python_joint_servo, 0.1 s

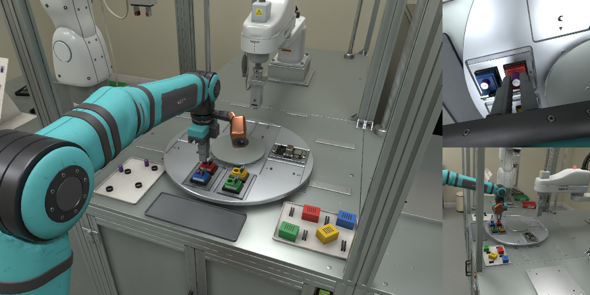R joints 19 17 87 0 77 92, 779 -253 88, 0 0 -100, 93 -36 0, 13. Base. Camera -47 -308 647, 84 0 -54, 0 -100 0
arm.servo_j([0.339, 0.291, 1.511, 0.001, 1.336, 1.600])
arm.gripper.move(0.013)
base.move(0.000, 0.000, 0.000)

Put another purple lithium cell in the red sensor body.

arm.servo_j([0.339, 0.294, 1.525, 0.002, 1.320, 1.599])
arm.gripper.move(0.000)
